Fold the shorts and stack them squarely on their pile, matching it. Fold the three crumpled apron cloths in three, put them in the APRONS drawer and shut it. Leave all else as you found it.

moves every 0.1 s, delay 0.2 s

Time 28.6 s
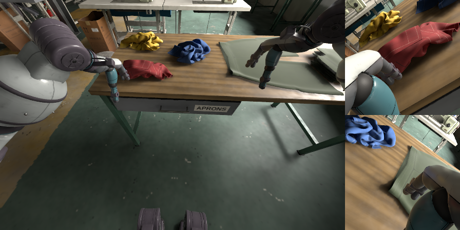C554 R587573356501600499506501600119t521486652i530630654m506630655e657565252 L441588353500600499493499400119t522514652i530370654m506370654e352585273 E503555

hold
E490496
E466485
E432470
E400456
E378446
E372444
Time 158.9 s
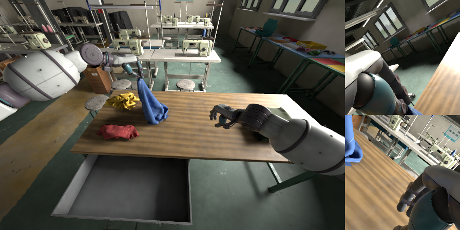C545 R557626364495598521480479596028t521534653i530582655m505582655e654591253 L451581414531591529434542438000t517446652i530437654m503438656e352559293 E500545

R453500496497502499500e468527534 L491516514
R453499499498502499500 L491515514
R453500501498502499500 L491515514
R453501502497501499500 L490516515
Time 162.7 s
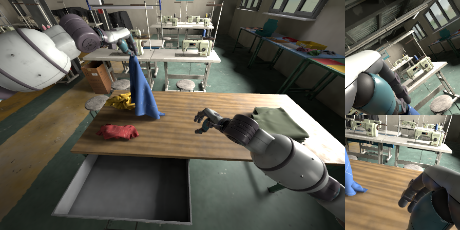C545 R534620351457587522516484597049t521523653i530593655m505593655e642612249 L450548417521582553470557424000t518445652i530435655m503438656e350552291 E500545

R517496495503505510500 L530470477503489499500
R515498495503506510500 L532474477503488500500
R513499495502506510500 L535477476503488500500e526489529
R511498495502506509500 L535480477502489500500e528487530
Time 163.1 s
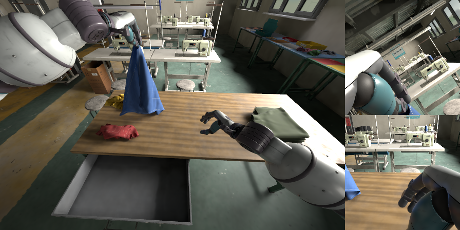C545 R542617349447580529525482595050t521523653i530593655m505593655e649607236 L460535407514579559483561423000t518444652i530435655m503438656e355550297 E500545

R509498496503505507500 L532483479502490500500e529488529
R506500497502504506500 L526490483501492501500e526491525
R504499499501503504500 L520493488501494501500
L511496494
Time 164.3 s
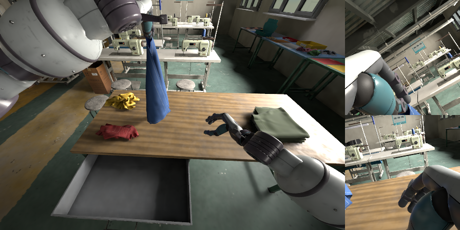C545 R546616347439570537536483592050t521523653i530593655m505593655e649608222 L476525396503576564498565424000t518444652i530434655m503438656e370544313 E500545

hold
hold
hold
hold
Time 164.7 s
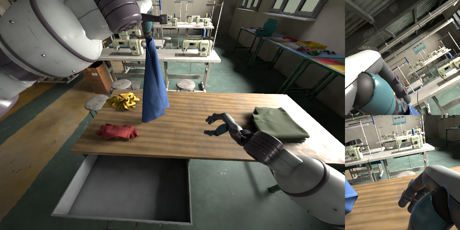C545 R546616347439570537536483592050t521523653i530593655m505593655e649608222 L476525396503576564498564424000t518444652i530435655m503438656e370544313 E500545

hold
hold
hold
hold
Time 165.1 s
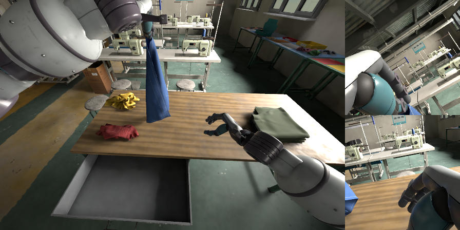C545 R546616347439570537536483592050t521523653i530593655m505593655e649608222 L476525396503576564498564424000t518444652i530435655m503438656e370544313 E500545

hold
hold
hold
hold
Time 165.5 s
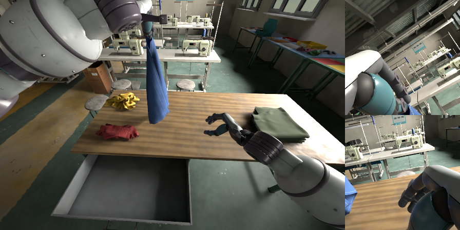C545 R546616347439570537536483592050t521523653i530593655m505593655e649608222 L476525396503576564498564424000t518444652i530435655m503438656e370544313 E500545

hold
hold
hold
hold
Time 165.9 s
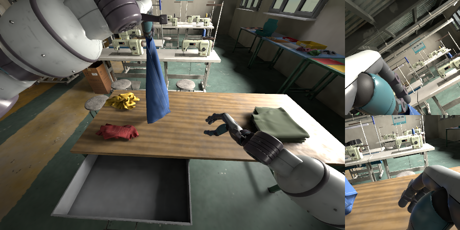C545 R546616347439570537536483592050t521523653i530593655m505593655e649608222 L476525396503576564498564424000t518444652i530435655m503438656e370544313 E500545

hold
hold
hold
hold
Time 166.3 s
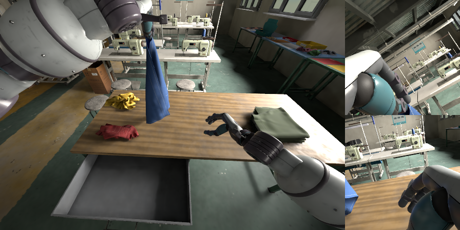C545 R546616347439570537536483592050t521523653i530593655m505593655e649608222 L476525396503576564498564424000t518444652i530435655m503438656e370544313 E500545

hold
hold
hold
hold
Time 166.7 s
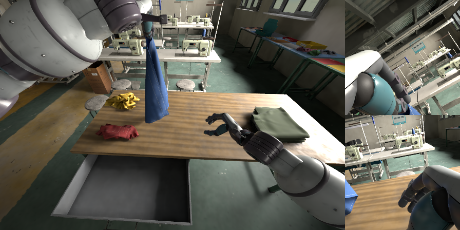C545 R546616347439570537536483592050t521523653i530593655m505593655e649608222 L476525396503576564498564424000t518444652i530435655m503438656e370544313 E500545

hold
hold
hold
hold
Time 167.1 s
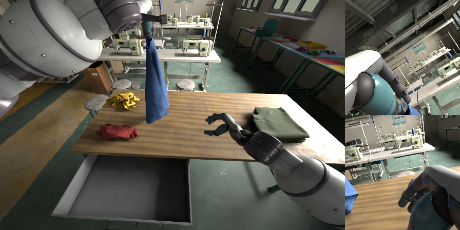C545 R546616347439570537536483592050t521523653i530593655m505593655e649608222 L476525396503576564498564424000t518444652i530435655m503438656e370544313 E500545

hold
hold
hold
hold
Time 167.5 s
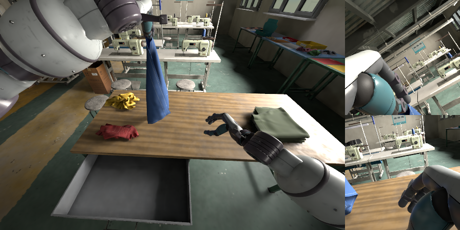C545 R546616347439570537536483592050t521523653i530593655m505593655e649608222 L476525396503576564498564424000t518444652i530435655m503438656e370544313 E500545

hold
hold
hold
hold
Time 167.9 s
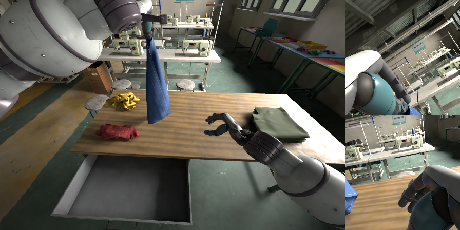C545 R546616347439570537536483592050t521523653i530593655m505593655e649608222 L476525396503576564498564424000t518444652i530435655m503438656e370544313 E500545

hold
hold
hold
hold
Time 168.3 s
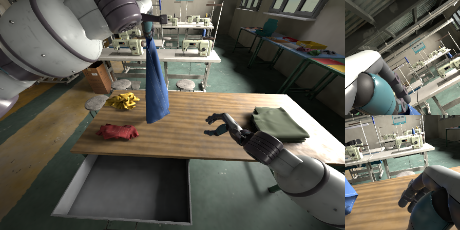C545 R546616347439570537536483592050t521523653i530593655m505593655e649608222 L476525396503576564498564424000t518444652i530435655m503438656e370544313 E500545

hold
hold
hold
hold
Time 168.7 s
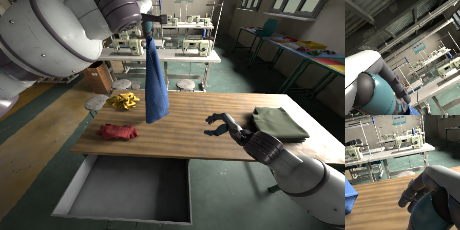C545 R546616347439570537536483592050t521523653i530593655m505593655e649608222 L476525396503576564498564424000t518444652i530435655m503438656e370544313 E500545

hold
hold
hold
hold
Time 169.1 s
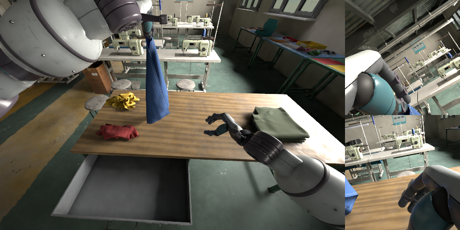C545 R546616347439570537536483592050t521523653i530593655m505593655e649608222 L476525396503576564498564424000t518444652i530435655m503438656e370544313 E500545

hold
hold
R496501506500498503500t501502500i500498500m500498500
R491502512499495505500t501503500
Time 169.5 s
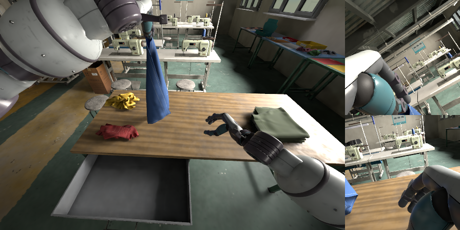C545 R546616347439570537536483592050t521523653i530593655m505593655e649608222 L476525396503576564498564424000t518444652i530435655m503438656e370544313 E500545

R486503518498492507500t501507499i500495499m501497499
R483504522498490509500t500501500i500499500m500499500
R480505526498488511500t500499500 L500501501
R478505529498486512500
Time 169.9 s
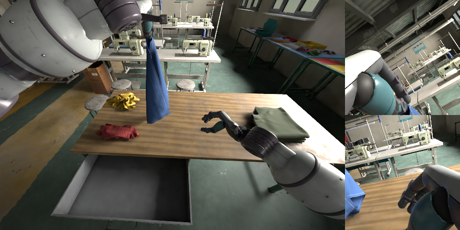C545 R541617353430565529528488595042t522528653i530589654m506591654e649609229 L476525396503576564498564424000t518444652i530435655m503438656e370544313 E500545

R477504530497486512500
R477505530497486512500e498486543
R477505529497487512500e497485543
R479504528498488511500
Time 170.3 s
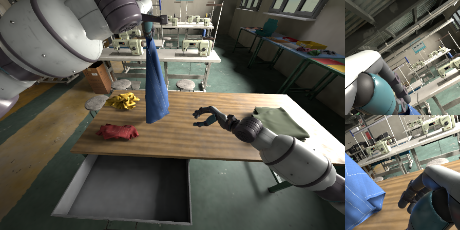C545 R532618363417555514513494599045t522526653i530591655m505591655e648606240 L477526396503576564498564424000t518444652i530435655m503438656e370544313 E500545

R480504527498489511500e484502535
R480505527497489511500e471522529
R478506527497488511500e460535527
R476505529498487511500
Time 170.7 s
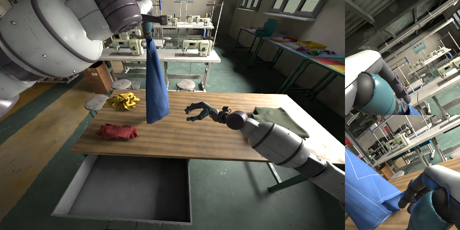C545 R523620374409541497496498600045t522526653i530591655m505591655e645603257 L476526396503576564498564424000t518444652i530435655m503438656e370544313 E500545

R476504529498488511500
R477505526498489511500
R481504522498491509500
R485502516499493507500
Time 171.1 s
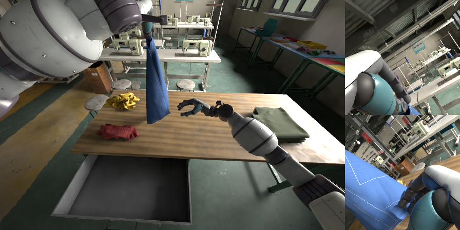C545 R513622385406526479478500598045t522526653i530591655m505591655e627617269 L476526396503576564498564424000t518444652i530435655m503438656e370544313 E500545

R491501510499495504500
R496501505
hold
hold
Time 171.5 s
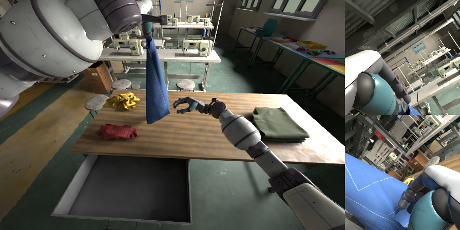C545 R508622390406517469468499595045t522526653i530591655m505591655e613623278 L476526396503576564498564424000t518444652i530435655m503438656e371544313 E500545

hold
R498503499t500502501i500498500m500497500
R496507499t500504500i500496500m500498500
R493511498t500501500i500498500
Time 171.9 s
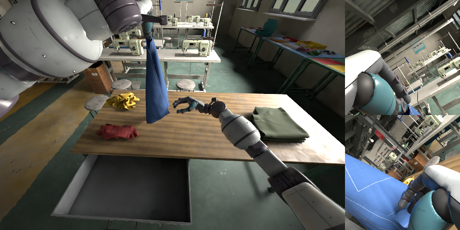C545 R508622391406517469469499595045t522526653i530591655m505591655e612623279 L476526396503576564498564424000t518444652i530435655m503438656e370544313 E500545

R490512498m500499500
R488512497t500499500
R488510497499500500500
R487507496
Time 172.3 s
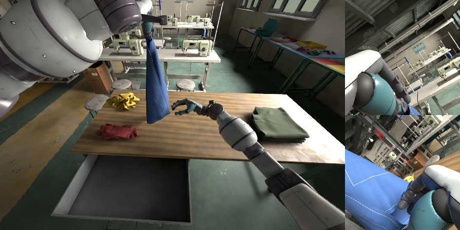C545 R504627390406517469469499595041t522527653i530588655m505589655e610625278 L476526396503576564498564424000t518444652i530435655m503438656e370544313 E500545

R486505495e497501501
R485504494
R485503495
R487502496
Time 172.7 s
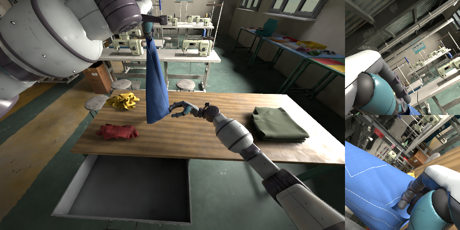C545 R499630388406517469469500595041t522527653i530588655m505588655e608627278 L477526396503576564498564424000t518444652i530435655m503438656e370544313 E500545

R491501497
hold
R499501499
hold
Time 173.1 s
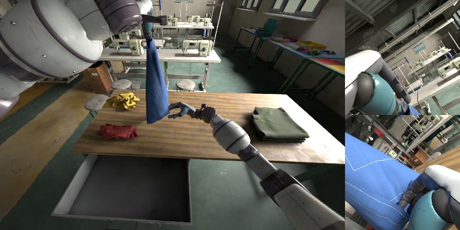C545 R494630387406517469469500595041t522527653i530588655m505588655e606628278 L477526396503576564498564424000t518444652i530435655m503438656e370544313 E500545

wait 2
R499500500t500501500i500498500m500499500
R498500501t500504500i500494500m500495500
R497500501t500505500m500495500
Ri500494500m500495500
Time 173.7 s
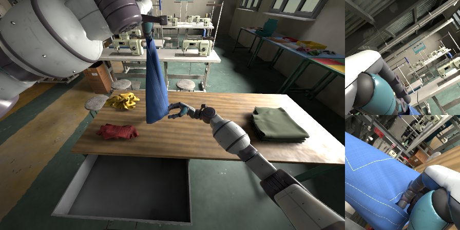C545 R494630387406517469469500595040t522527653i530588655m505588655e606628278 L476526396503576564498564424000t518444652i530435655m503438656e370544313 E500545

R498500500t500504500i500494500m500495500
R499500500t500504500i500494500m500495500
Rt500504500i500494500m500495500
Rt500504500i500494500m500495500
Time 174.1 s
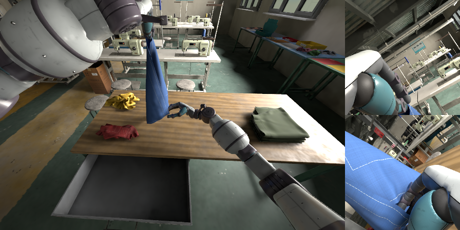C545 R493630387406517469469500595028t522532653i530580655m505582655e605628278 L476526396503576564498564424000t518444652i530435655m503438656e370544313 E500545

Rt500504500i500494500m500495500
Rt499504500i500493500m500494500
Rt499505500i500493500m500494500
Rt500505500i500493500m500494500
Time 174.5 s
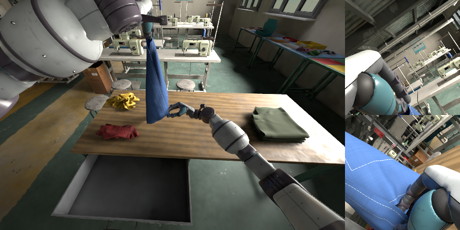C545 R493631387406517469469500595016t522537653i530573655m505575655e605628278 L476526396503576564498564424000t518444652i530435655m503438656e370544313 E500545

Rt500505500i500493499m500494500
Rt500505500i500494499m500494500
Rt500505500m500494500
Rt500506499m500495499
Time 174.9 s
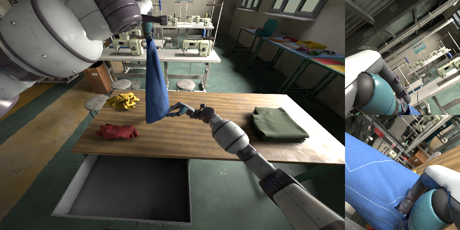C545 R493630387406517469469500595003t521543653i530564655m505568655e605628278 L476526396503576564498564424000t518444652i530435655m503438656e370544313 E500545

Rt500507499
Rt500507500
Rt501515495i499489496m501496498
Rt503528489i498479491m501490496
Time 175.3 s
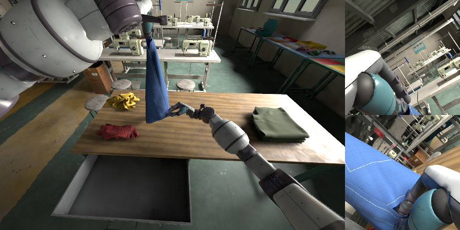C545 R493631387406517469469500595000t521545654i531564655m505561654e605628278 L476526396503576564498564424000t518444652i530435655m503438656e370544313 E500545

Rt505539481i497471486m502487493
hold
Rm500488493
Rm496488493
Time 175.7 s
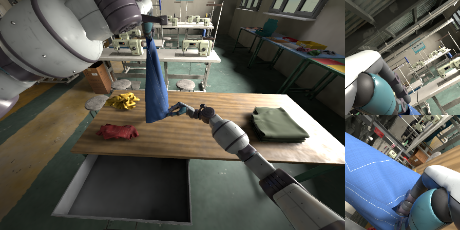C545 R493630387406517469469500595000t521547654i530563655m510560654e605628278 L476526396503576564498564424000t518444652i530435655m503438656e370544313 E500545

hold
Rm499488493
hold
hold
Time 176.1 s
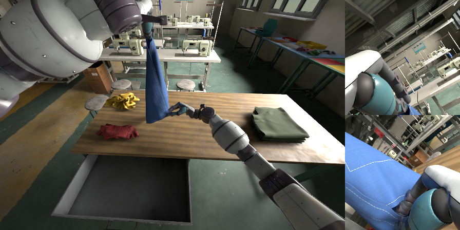C545 R493630387406517469469500595000t521548654i531563655m507560654e605628278 L476526396503576564498564424000t518444652i530435655m503438656e370544313 E500545

hold
hold
hold
hold
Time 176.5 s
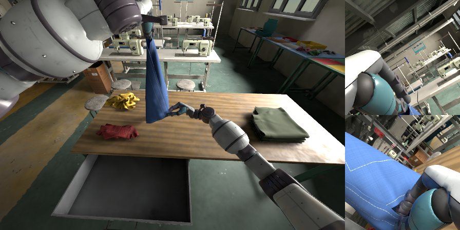C545 R493631387406517469469500595000t521548653i531563655m508560654e605628278 L476526396503576564498564424000t518444652i530435655m503438656e370544313 E500545

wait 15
R506497503502500498500 L500500501499498500500
R513494506503500496500 L499500503498497500500
R521489509505499494500 L500500506498496500500
R526488511506499493500 L499500507497495500500
